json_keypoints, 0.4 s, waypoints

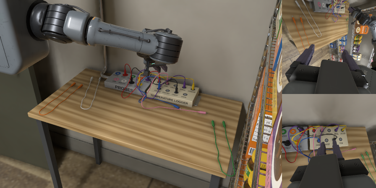R 535 -426 195, 62 -22 -76, 3 -95 30, 26. L 350 145 373, 3 -73 -68, -32 -65 69, 94. Base. Camera -647 -811 844, 77 33 -54, 39 -92 0
{"right": {"points": [461.1, -399.8, 285.5, 534.6, -404.5, 188.0, 535.9, -447.9, 201.7]}, "left": {"points": [347.2, 232.4, 454.4, 332.1, 107.5, 411.7, 368.7, 181.9, 333.4]}, "base": [0.0, 0.0, 0.000]}

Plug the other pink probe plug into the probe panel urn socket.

{"right": {"points": [434.8, -482.2, 286.2, 492.5, -516.3, 182.0, 518.8, -550.4, 225.9]}, "left": {"points": [347.3, 232.5, 454.2, 331.8, 107.6, 411.7, 368.9, 181.6, 333.4]}, "base": [-0.2, 0.4, 0.000]}
